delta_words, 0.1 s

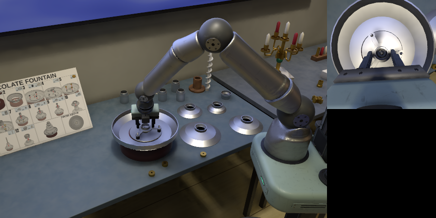R -72 759 1046, -3 94 34, 100 0 9, 54. Base. Camera 874, 0 54 84, 100 -1 0

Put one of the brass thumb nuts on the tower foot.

R up 5 tipaway 0 B500500500
